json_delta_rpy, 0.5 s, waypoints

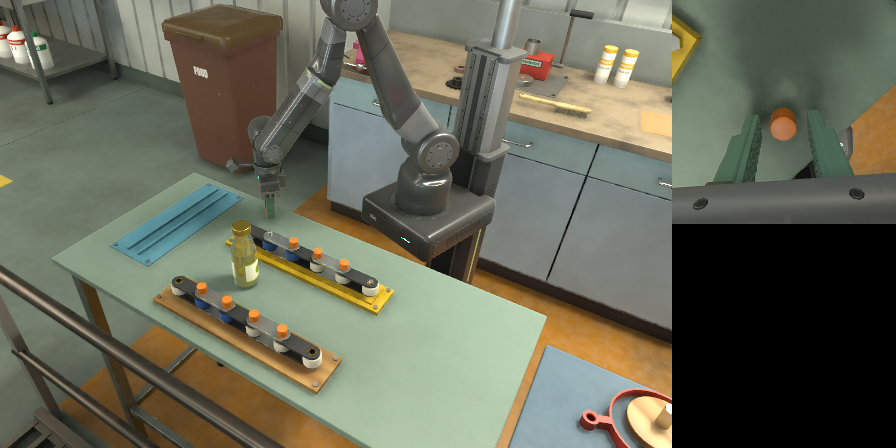R 416 -224 879, -1 0 -100, -45 -89 0, 35. Base. Camera 1015 736 1689, -52 -60 -61, -77 64 3

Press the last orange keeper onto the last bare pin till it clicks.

{"arm": {"position": {"x": -0.2, "y": 0.3, "z": -4.1}, "grip": 0.00}, "base": {"forward": -0.1, "left": 0.1, "turn_left": 0.0}}
